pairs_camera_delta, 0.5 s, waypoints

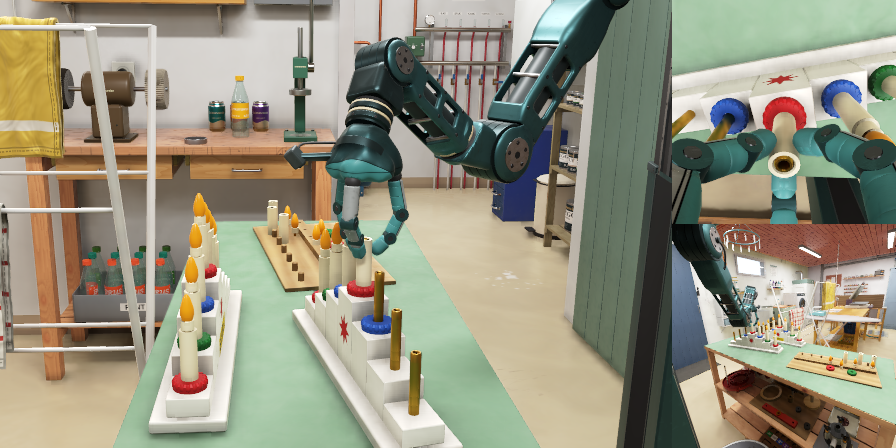R 37 28 1025, 0 97 25, 40 -23 89, 16, tips 0 -15 152, 14 8 152, -15 9 152. Base. Camera 479, 1 -97 -25

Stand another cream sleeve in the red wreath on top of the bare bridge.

position x=-2 y=-67 z=-8 grip=+13 thumb thumb_x=+0 thumb_y=-8 thumb_z=+0 index index_x=+6 index_y=+4 index_z=+0 middle middle_x=-7 middle_y=+4 middle_z=+0 | base forward=+0 left=+0 turn_left=+0.0
